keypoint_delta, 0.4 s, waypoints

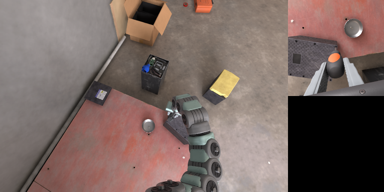R 181 890 221, 0 100 0, -93 0 37, 34. Base. Head -26 69. Camera 1288, 0 93 36, 100 0 0

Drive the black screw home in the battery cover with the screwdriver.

R499501499491501503509501496 B500500500
